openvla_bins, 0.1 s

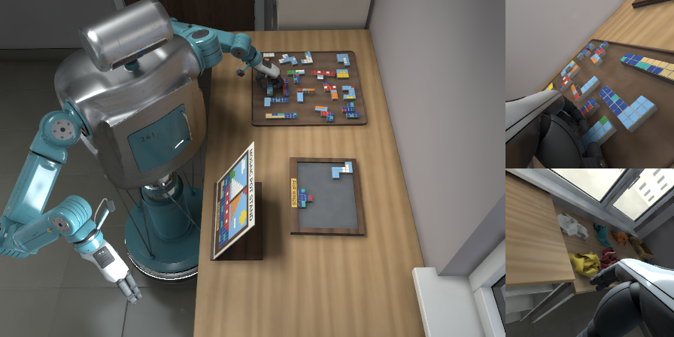R -315 271 1124, 1 58 82, 65 62 -45, 96, tips 15 -12 123, 21 106 124, 4 106 125. L 66 -310 1786, 2 58 82, -100 -2 3, 8, tips 18 -30 106, 18 -63 108, 6 -44 69. Base. Camera 1299, -2 -58 -82

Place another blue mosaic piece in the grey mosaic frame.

128 128 128 128 128 128 255 128 128 128 128 128 128 128 128 128 132 126 121 128 128 128 0 128 128 128 128 128 128 128 128 128 128 128 128
